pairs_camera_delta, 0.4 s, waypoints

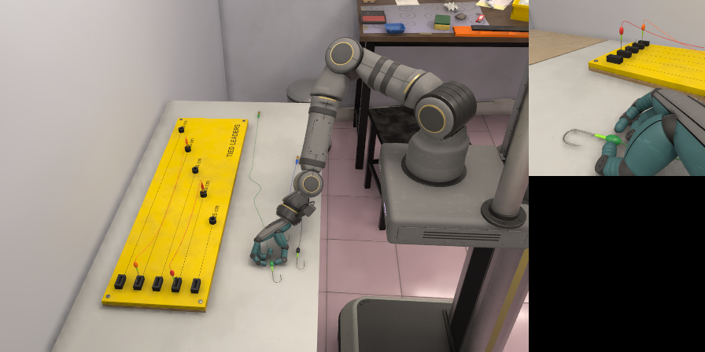R 15 213 1230, 8 99 -9, -100 8 -3, 8, tips 15 25 91, 15 53 91, 5 37 62. Base. Camera 935, -4 -78 -63

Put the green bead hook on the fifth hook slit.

position x=+1 y=+1 z=+1 rotation rx=+0.1 ry=+0.0 rz=-0.1 grip=-6 thumb thumb_x=-1 thumb_y=+5 thumb_z=+0 index index_x=+0 index_y=-4 index_z=+1 middle middle_x=+0 middle_y=+0 middle_z=+0
